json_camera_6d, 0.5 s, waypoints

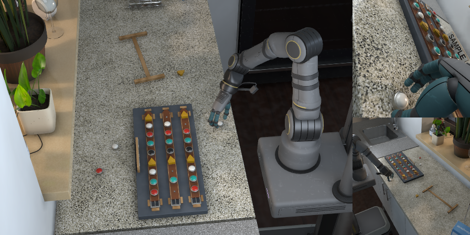R 155 11 2009, 3 69 72, -70 53 -48, 38, tips 13 15 104, 20 65 105, 5 65 105. Base. Camera 1481, -3 -69 -72
{"arm": {"position": [0.155, 0.011, 2.009], "rotation": [0.711, 0.491, -0.503, -0.703, 0.528, -0.477], "gripper": 0.038, "thumb": [0.013, 0.015, 0.104], "index": [0.020, 0.065, 0.105], "middle": [0.005, 0.065, 0.105]}, "base": [0.000, 0.000, 0.000]}

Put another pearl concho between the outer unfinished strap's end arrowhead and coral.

{"arm": {"position": [0.156, 0.019, 2.017], "rotation": [0.711, 0.492, -0.503, -0.703, 0.528, -0.476], "gripper": 0.022, "thumb": [0.013, 0.024, 0.104], "index": [0.020, 0.055, 0.106], "middle": [0.005, 0.057, 0.105]}, "base": [0.000, 0.000, 0.000]}
